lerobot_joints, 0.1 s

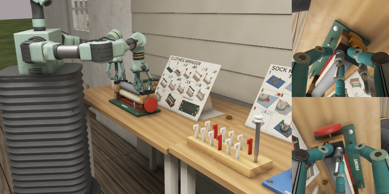R joints 92 27 -89 90 -128 111 42, 549 -125 148, 6 -2 -100, -97 25 -6, 31, tips 0 -23 146, 20 12 146, -21 11 146. L joints 75 40 -67 125 -134 124 130, 402 136 149, 0 -14 -99, -1 99 -14, 31, tips 0 23 147, 20 -12 146, -20 -12 147. Torso joints 323. Base. Camera 544 -1720 566, 2 96 -28, 100 -3 -3
{"right_j1.pos": 91.7, "right_j2.pos": 26.8, "right_j3.pos": -89.0, "right_j4.pos": 90.4, "right_j5.pos": -128.5, "right_j6.pos": 111.4, "right_j7.pos": 42.0, "right_grip.pos": 22, "right_thumb_x.pos": 0.0, "right_thumb_y.pos": -23.5, "right_thumb_z.pos": 146.3, "right_index_x.pos": 20.5, "right_index_y.pos": 11.6, "right_index_z.pos": 146.2, "right_middle_x.pos": -20.6, "right_middle_y.pos": 11.3, "right_middle_z.pos": 146.3, "left_j1.pos": 75.4, "left_j2.pos": 39.5, "left_j3.pos": -67.1, "left_j4.pos": 124.7, "left_j5.pos": -134.0, "left_j6.pos": 123.6, "left_j7.pos": 130.1, "left_grip.pos": 22, "left_thumb_x.pos": 0.0, "left_thumb_y.pos": 23.5, "left_thumb_z.pos": 146.8, "left_index_x.pos": 20.3, "left_index_y.pos": -12.2, "left_index_z.pos": 146.3, "left_middle_x.pos": -20.1, "left_middle_y.pos": -11.8, "left_middle_z.pos": 146.6, "t1.pos": 322.9, "forward.pos": 0.0, "left.pos": 0.0, "turn_left.pos": 0.0}

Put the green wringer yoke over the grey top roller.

{"right_j1.pos": 92.7, "right_j2.pos": 26.7, "right_j3.pos": -89.0, "right_j4.pos": 90.3, "right_j5.pos": -128.0, "right_j6.pos": 112.2, "right_j7.pos": 41.6, "right_grip.pos": 22, "right_thumb_x.pos": 0.0, "right_thumb_y.pos": -23.5, "right_thumb_z.pos": 146.3, "right_index_x.pos": 20.3, "right_index_y.pos": 11.5, "right_index_z.pos": 146.2, "right_middle_x.pos": -20.0, "right_middle_y.pos": 11.1, "right_middle_z.pos": 146.1, "left_j1.pos": 76.7, "left_j2.pos": 39.5, "left_j3.pos": -66.5, "left_j4.pos": 124.7, "left_j5.pos": -133.0, "left_j6.pos": 124.5, "left_j7.pos": 129.9, "left_grip.pos": 22, "left_thumb_x.pos": 0.0, "left_thumb_y.pos": 23.2, "left_thumb_z.pos": 146.3, "left_index_x.pos": 20.4, "left_index_y.pos": -12.4, "left_index_z.pos": 146.2, "left_middle_x.pos": -19.9, "left_middle_y.pos": -11.8, "left_middle_z.pos": 146.2, "t1.pos": 322.9, "forward.pos": 0.0, "left.pos": 0.1, "turn_left.pos": 0.0}
